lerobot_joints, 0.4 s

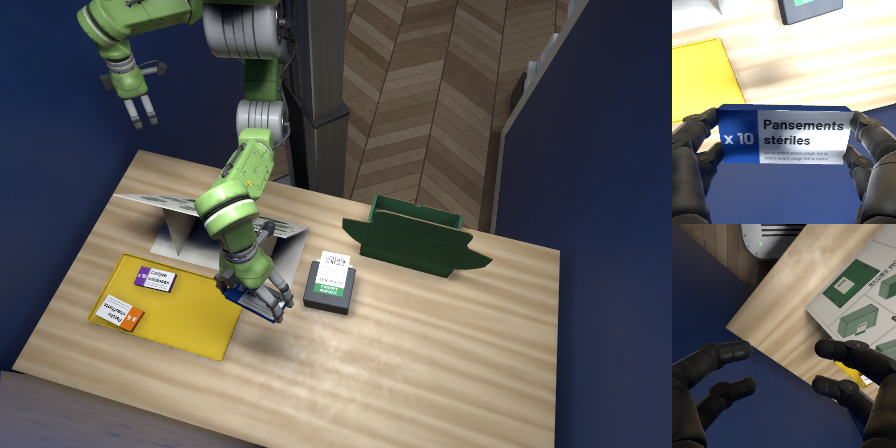R joints -29 -67 92 88 49 -133 -11, 322 -60 272, 12 7 -99, 0 100 7, 50, tips 18 -33 132, 18 33 132, -18 33 132, -18 -33 132. L joints 59 -42 87 78 51 -140 -63, 263 519 313, 9 23 -97, -54 83 15, 112, tips 19 65 148, 18 -64 147, -18 -64 147, -18 64 147. Torso joints 831. Base. Camera 245 782 1101, -22 -37 -90, -87 49 2
{"right_j1.pos": -29.3, "right_j2.pos": -67.4, "right_j3.pos": 92.0, "right_j4.pos": 88.3, "right_j5.pos": 49.1, "right_j6.pos": -132.9, "right_j7.pos": -11.4, "right_grip.pos": 40, "right_thumb_x.pos": 18.4, "right_thumb_y.pos": -33.1, "right_thumb_z.pos": 132.0, "right_index_x.pos": 18.4, "right_index_y.pos": 33.1, "right_index_z.pos": 131.9, "right_middle_x.pos": -18.4, "right_middle_y.pos": 32.8, "right_middle_z.pos": 132.1, "right_ring_x.pos": -18.4, "right_ring_y.pos": -33.1, "right_ring_z.pos": 131.9, "left_j1.pos": 58.5, "left_j2.pos": -41.9, "left_j3.pos": 87.1, "left_j4.pos": 78.3, "left_j5.pos": 51.5, "left_j6.pos": -140.4, "left_j7.pos": -63.2, "left_grip.pos": 89, "left_thumb_x.pos": 18.6, "left_thumb_y.pos": 64.6, "left_thumb_z.pos": 147.6, "left_index_x.pos": 18.4, "left_index_y.pos": -63.7, "left_index_z.pos": 147.5, "left_middle_x.pos": -18.4, "left_middle_y.pos": -63.6, "left_middle_z.pos": 147.2, "left_ring_x.pos": -18.4, "left_ring_y.pos": 64.3, "left_ring_z.pos": 147.0, "t1.pos": 831.2, "forward.pos": 0.0, "left.pos": 0.0, "turn_left.pos": 0.0}

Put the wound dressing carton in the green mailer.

{"right_j1.pos": -29.3, "right_j2.pos": -67.4, "right_j3.pos": 92.2, "right_j4.pos": 88.3, "right_j5.pos": 49.2, "right_j6.pos": -133.1, "right_j7.pos": -11.3, "right_grip.pos": 40, "right_thumb_x.pos": 18.4, "right_thumb_y.pos": -33.8, "right_thumb_z.pos": 132.7, "right_index_x.pos": 18.4, "right_index_y.pos": 32.5, "right_index_z.pos": 131.7, "right_middle_x.pos": -18.4, "right_middle_y.pos": 33.4, "right_middle_z.pos": 131.4, "right_ring_x.pos": -18.4, "right_ring_y.pos": -33.3, "right_ring_z.pos": 131.7, "left_j1.pos": 71.3, "left_j2.pos": -47.2, "left_j3.pos": 92.8, "left_j4.pos": 88.0, "left_j5.pos": 66.2, "left_j6.pos": -155.1, "left_j7.pos": -65.1, "left_grip.pos": 77, "left_thumb_x.pos": 18.6, "left_thumb_y.pos": 49.5, "left_thumb_z.pos": 149.7, "left_index_x.pos": 18.4, "left_index_y.pos": -38.7, "left_index_z.pos": 150.5, "left_middle_x.pos": -18.4, "left_middle_y.pos": -37.6, "left_middle_z.pos": 149.2, "left_ring_x.pos": -18.4, "left_ring_y.pos": 37.3, "left_ring_z.pos": 150.0, "t1.pos": 830.3, "forward.pos": 0.1, "left.pos": 0.0, "turn_left.pos": 0.0}
